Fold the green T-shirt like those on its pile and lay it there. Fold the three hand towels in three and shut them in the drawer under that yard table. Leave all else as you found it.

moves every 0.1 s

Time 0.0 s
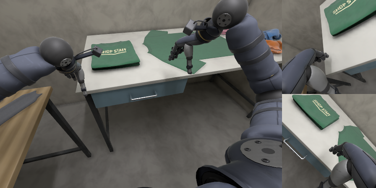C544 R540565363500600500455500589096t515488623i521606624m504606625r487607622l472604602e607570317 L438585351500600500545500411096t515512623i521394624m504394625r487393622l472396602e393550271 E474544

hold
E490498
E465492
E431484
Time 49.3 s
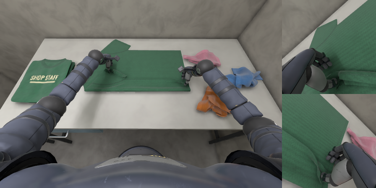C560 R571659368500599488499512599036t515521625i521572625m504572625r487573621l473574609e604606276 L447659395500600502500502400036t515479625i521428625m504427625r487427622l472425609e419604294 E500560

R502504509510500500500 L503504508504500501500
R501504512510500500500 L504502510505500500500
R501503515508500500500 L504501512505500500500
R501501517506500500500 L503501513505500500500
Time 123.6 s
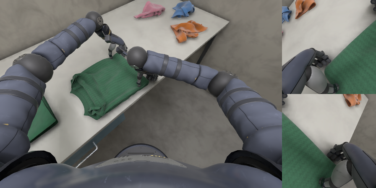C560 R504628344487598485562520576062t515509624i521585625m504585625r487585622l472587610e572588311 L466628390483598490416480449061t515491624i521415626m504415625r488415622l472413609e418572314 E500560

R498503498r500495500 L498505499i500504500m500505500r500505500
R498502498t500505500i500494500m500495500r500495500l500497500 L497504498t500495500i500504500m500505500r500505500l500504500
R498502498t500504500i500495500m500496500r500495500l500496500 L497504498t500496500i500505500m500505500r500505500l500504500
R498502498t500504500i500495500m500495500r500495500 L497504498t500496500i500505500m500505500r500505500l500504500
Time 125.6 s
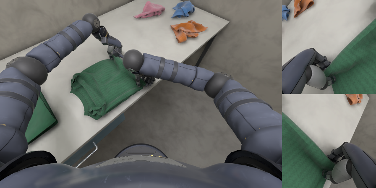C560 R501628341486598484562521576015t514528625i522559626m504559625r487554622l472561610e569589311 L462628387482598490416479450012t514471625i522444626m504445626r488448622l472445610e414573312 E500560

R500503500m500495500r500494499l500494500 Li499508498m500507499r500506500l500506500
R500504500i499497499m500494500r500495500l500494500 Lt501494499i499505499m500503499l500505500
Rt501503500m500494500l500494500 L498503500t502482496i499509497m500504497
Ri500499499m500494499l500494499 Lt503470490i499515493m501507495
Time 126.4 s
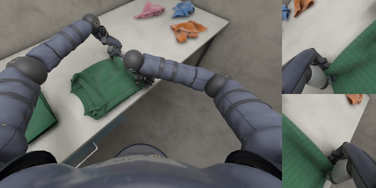C560 R501629341486598484562521576011t515528625i521554626m504552626r487548622l472549609e569589311 L462628387482598489416479450005t515469624i521448626m503448626r488453622l472451610e414573312 E500560

R500503500t504536486i499482493m501490495 Li498520491
Ri499484493 Lt504465485
Rm501489495 Lm502512494
Rt504534486i496484493m501488494
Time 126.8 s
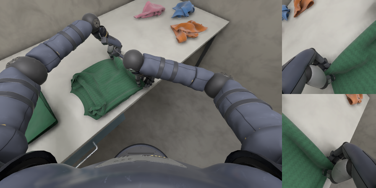C560 R501628341486598484562521576007t515531624i521552625m504553626r487549622l472549609e569589311 L462628387482598489416479450005t515468625i521448626m503448626r488453622l472451610e414573312 E500560

Rt504534486
Ri500482492
Rt504534486m501487495
Rm501487494
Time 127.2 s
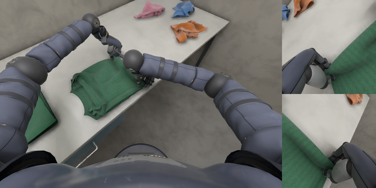C560 R501628341486598484562521576006t515531625i520552626m504552626r487549622l472549609e569589311 L462628387482598490416479450005t515468625i521448626m504448626r488453622l472451610e414573312 E500560

hold
Rt503535485i499482492
hold
hold
Ri498482492
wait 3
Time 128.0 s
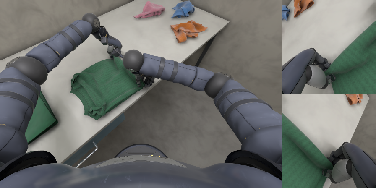C560 R501628341486598484562521576006t515531625i521552626m503552627r487549622l472549609e569589311 L462628387482598489416479450005t515468625i521448626m504448626r488453622l472451610e414573312 E500560

Ri498482492m502487493
hold
hold
Rm496487494
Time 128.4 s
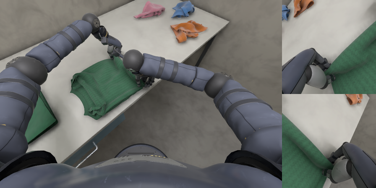C560 R501628341486598484562521576006t515531625i520551626m509551627r487549622l472549609e569589311 L462628387482598489416479450005t515468625i521448626m504448626r488453622l472451610e414573312 E500560

hold
hold
Rt504536485
hold
hold
Ri500482492
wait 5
R500500500e500498500 L499501501e500498500
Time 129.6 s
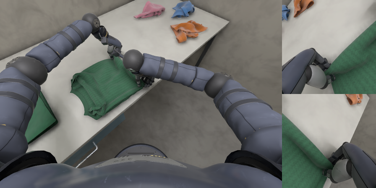C560 R501628341486598484562521576006t515531625i519551626m505551627r487549622l472549609e569589311 L462628387482598489416479450005t515468625i521448626m504448626r488453622l472451610e414573312 E500560

R500495500e500492500 L499495501e500492500
R500489500e500486499 L499489501e500487500
R501482500t504536485i500481491e500481499 L500483500i498520491e500482500
R501476499e500478500 L500477499e500478500
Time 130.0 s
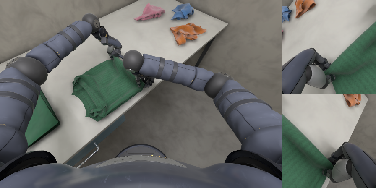C560 R501629341487598484562521576005t515531625i520552626m505551627r487548622l472549609e569589310 L462629386482598489416479450004t515468625i521448626m504448626r488453622l472451610e414573311 E500560

R500472499e500476501 L500472500e500476501
R500474500i497482492e499477501 L500474500e500476501
R500477501e500478501 L500476500e500477501
R500481500e500480500 L500480500i499521491e501480500
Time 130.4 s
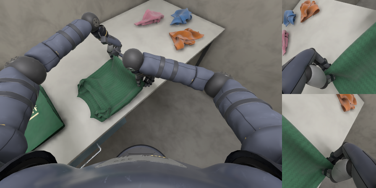C560 R501627341487598484562521576005t516531625i522551626m505551627r487549622l472549609e569589311 L462627386482598489416479450004t515468624i520448626m504448626r488453622l472451610e413573311 E500560

R500481500i497481491e500480500 L500481500e502480500
R501478500e500479500 L500479500e501478501
R501479500e501479500 L500479500e501478501
R500480499t503537484e500479500 L500479500t504464485e501479500
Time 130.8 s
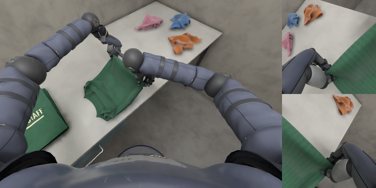C560 R501627341487598484562521576005t516531625i522551626m505551627r487549622l472549609e569589311 L462627386482598489416479450004t514468625i520449626m504448626r488453622l472451610e414573311 E500560

R500479499e500478500 L500478500e501479500
R500478500e500478500 L500478500e501478501
R500478500e500478500 L500479500e501478501
R500477500e500478500 L500477500m501512495e501477501
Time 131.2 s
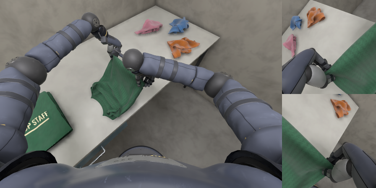C560 R501628341487598484562521576005t516531625i522551626m505551627r487549622l472549609e569589311 L462628386482598489416479450004t514468625i520449626m504448626r488453622l472451610e414573311 E500560

R500477500e500478500 L500477500m501513494e500477501
R501479500e501479500 L500479500e500478500
R501480499e501480500 L500480500t505463484i499521490e501480500
R500483499e500481500 L500482500e501481500
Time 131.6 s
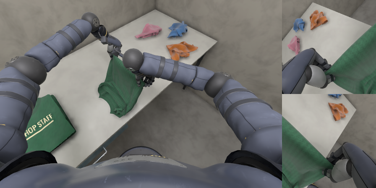C560 R501627341487598484562521576005t516531625i522551626m505551627r487549622l472549609e569589311 L462627386482598489416479450004t514468625i520449626m501449626r488454622l472451610e414573311 E500560

R500487500e500482499 L500487500e502483500
R500492500e500489499 L500492500e501489500
hold
hold
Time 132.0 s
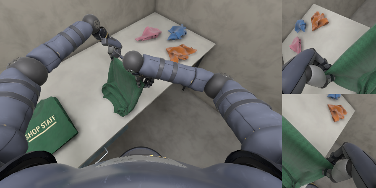C560 R501630341487598484562521576005t516531625i522551626m505551627r487549622l472549609e569590311 L462629386482598489416479450004t514468625i520448626m501449626r488454622l472451610e414574311 E500560

hold
hold
hold
hold
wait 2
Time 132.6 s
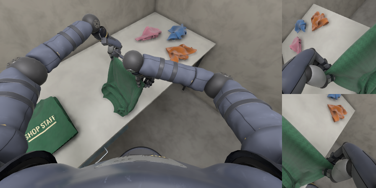C560 R501629341487598484562521576005t516531625i522551626m505551627r487549622l472549609e569589311 L462629386482598489416479450004t514468625i520448626m501449626r488454622l472451610e414573311 E500560

R501495501500499500500 L498495500500499500500
R502489503501498499500e504487506 L497490500501498499500
R503484504502496499500e506478510 L497484500501496498500
R504480506503495498500e507474511 L496480500502495498500
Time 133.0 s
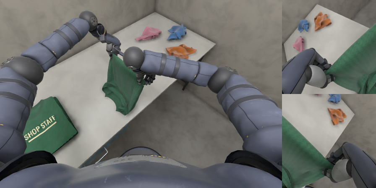C560 R502624342489598486559518579005t516531625i522551626m505551627r487549622l472549609e570584313 L461624386485598490418482446004t514468625i520448626m501449627r488454622l472451610e412572311 E500560

R505477508503494498500e508468512 L495477501502494498500
R505475510503494498500e510463512 L495475501502494497500
R506475511503494498500e509463510 L494475502502494497500
R505475512503493498500e509466507 L495475502502494497500
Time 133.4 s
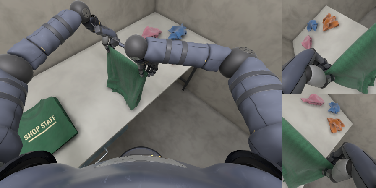C560 R504614347493599490551512585005t516531625i522551626m505551627r487549622l472549609e574569318 L459613387489599492423487438004t514468625i520448626m501449627r488454622l472451610e406569309 E500560

R506475513503493498500e508467505 L495476502502493496500
R507476513503493498500e509469503 L496476502503493496500
R507477514504492498500m500486493e509475501 L496477502504493497500
R507477515505492498500e507480500 L496477502504492496500
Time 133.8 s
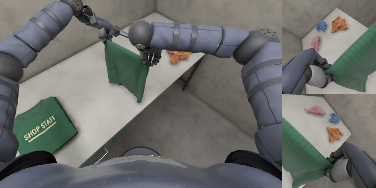C560 R507603354497600495541506591005t517531625i522552626m508551628r487548622l472549609e577556319 L457603388496600497429495429004t514468625i520448626m501449627r488454622l472451610e402566307 E500560

R506478515506492498500 L496478503504491496500
R506479516507492498500 L497479503505491496500
R507480518507492498500 L498480503505492496500
R507480518506492498500 L498481503505492496500
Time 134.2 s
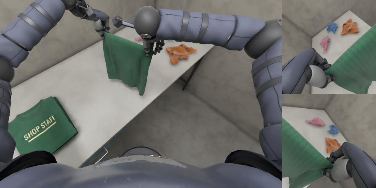C560 R510594362501600504530496595005t518531625i522552626m509551628r487548622l472549609e581550319 L456594390502600504439504421004t513468625i520448626m501449627r488454622l472451610e398564305 E500560

R507481519506492498500 L498482504506492496500
R507483520507492498500 L499483504505492496500
R506485519506492499500 L499485504504493497500
R506487517505493499500 L499487503504493497500
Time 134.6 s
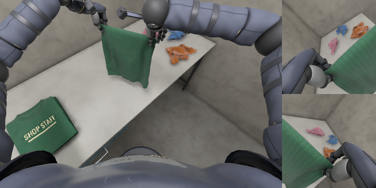C560 R513587370502599513518487597005t518532625i522552626m509552628r488548622l472549609e585546317 L456587392506599512449513415004t513467625i520448626m501449627r488454622l472451610e396563303 E500560

R505490513504495499500 L499490502503495497500
R503493509503497499500 L500493502502497498500i498522490
R502496505502498500500
L500499500501499500500
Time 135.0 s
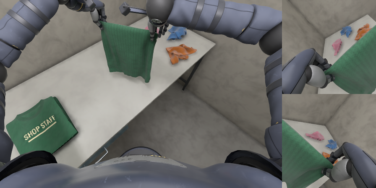C560 R514584374503599517513483598005t518532625i522552626m509552628r488548622l472549609e587545317 L456584393508599515453517413004t513468625i522448626m501449627r488454622l472451610e395562303 E500560

hold
Lm504513493
hold
hold
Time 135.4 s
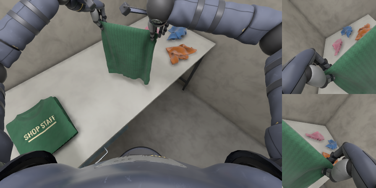C560 R514584374502599517513483598005t518532625i522552626m509552628r488547622l472549609e587545317 L456584393508599515454517413004t514467625i522449626m505448627r488454622l472451610e395563303 E500560

hold
Lm500514493
hold
hold
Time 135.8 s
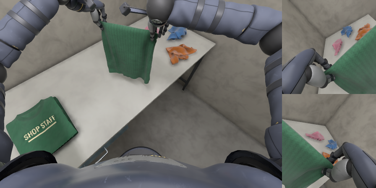C560 R514584374502599517513483598005t518532625i522552626m509552628r488547622l472549609e587545317 L456584393508599515454517413004t514468625i522449626m509448628r488454622l472451610e395563303 E500560

hold
hold
hold
hold
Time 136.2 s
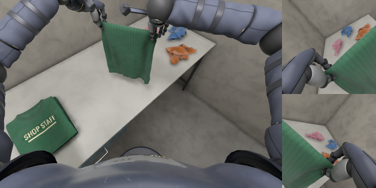C560 R514584374502599517513483598005t518532625i522552626m509552628r488547622l472549609e587545317 L456584393508599515454517413004t514468625i522449626m509448628r488454622l472451610e395563303 E500560

hold
hold
hold
hold
hold
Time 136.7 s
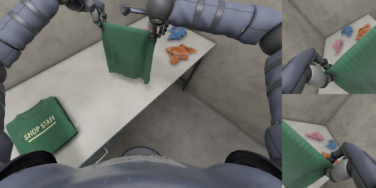C560 R514584374502599517513483598005t518532625i522552626m509552628r488547622l472549609e587545317 L456584393508599515454517413004t514468625i522449626m509448628r488454622l472451610e395563303 E500560

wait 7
B500500503
B500500510
B500500519
B500500529
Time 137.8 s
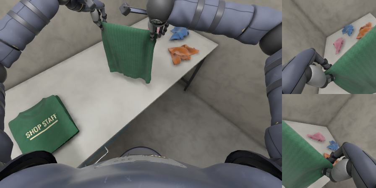C560 R514584374502599517514483598005t518532625i522552626m509552628r488547622l472549609e586545316 L456584393508599515454517413004t514468625i522449626m509448628r488454622l472451610e394563303 E500560

R497500499 L497500499 B500500538
B500500546
R498499500 L497499499 B500500553
Rt501536484 B500500559
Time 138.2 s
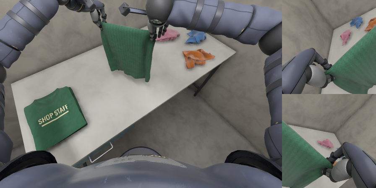C560 R514584374502599517513483598005t519532625i522552626m509551628r488547622l472549609e586546317 L456584393508599515454517413004t514467625i522449626m509448628r488454622l472451610e394563302 E500560

B500500565
B500500570
B500500575
R499500499 L498500499 B500500577
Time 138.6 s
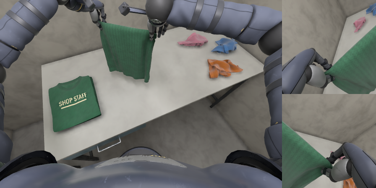C560 R513584374502599517513483598005t520532625i522552626m509551628r488547622l472549609e586545317 L455584393508599515454517413004t513467625i522449626m509448628r488454622l472451610e394563302 E500560

B500500579
B500500579
B500500579
B500500577
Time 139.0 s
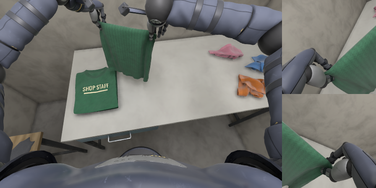C560 R513584374502599517513483598005t520532625i522552626m509551628r488547622l472549609e586546317 L455584392508599515454517413004t512467625i522450626m509448628r488453622l472451610e394563302 E500560

Rm496487493 B500500575
B500500571
B500500566
R501499499 L501499500 B500500559
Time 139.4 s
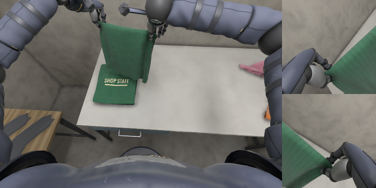C560 R513584374503599517513483598004t521532625i522552626m509551627r488547622l472549609e587546317 L455584392508598515454517413003t511467625i522450626m509447628r488453622l472451610e394563302 E500560

B500500553
B500500545
R502499500 B500500537
L501500500 B500500529
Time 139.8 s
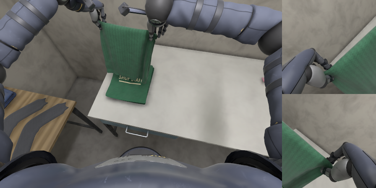C560 R513584374503599517513483598004t521532625i522552626m509551627r488547622l472549609e587545317 L455584393508598515454517413003t510467625i522450626m509447628r488453622l472451610e395563302 E500560

R502500500 L502500500 B500500520
B500500510
R503500499 L502499500
hold
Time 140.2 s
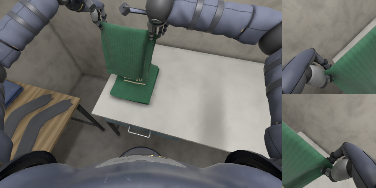C560 R514584374503599517513483598004t522532625i522552626m509550627r488547622l472549609e587546317 L456584393508598515454517413003t510467625i522450625m509447628r488453622l472451610e395563303 E500560

hold
hold
hold
hold
